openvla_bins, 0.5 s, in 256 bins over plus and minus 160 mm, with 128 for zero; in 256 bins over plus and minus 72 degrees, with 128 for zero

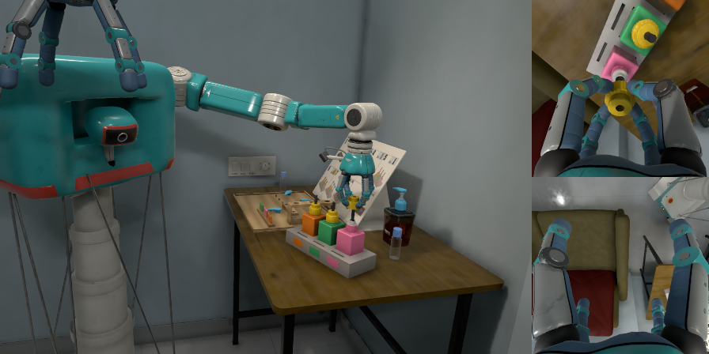R -193 -105 396, -3 97 26, 54 -20 82, 126, tips 0 -73 123, 72 0 123, 0 72 123, -72 0 123. L 224 62 952, -4 97 25, -33 -25 91, 27, tips 0 19 122, 20 0 122, 0 -21 122, -20 0 122. Base. Camera 1222, 3 -97 -26

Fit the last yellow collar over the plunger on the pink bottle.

128 128 128 128 128 128 255 128 128 128 128 128 128 128 128 128 128 128 128 128 157 136 128 128 128 24 128 128 128 128 128 128 128 128 128 128 128 128 128 128 128
